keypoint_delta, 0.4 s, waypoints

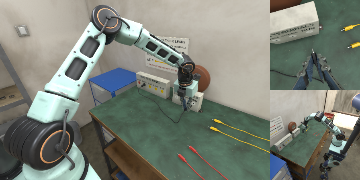R 252 477 600, 20 96 19, 71 -1 -70, 13. Base. Camera 558, -4 50 86, 100 7 0

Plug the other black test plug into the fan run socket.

R522510521512500491493501509 B500500500
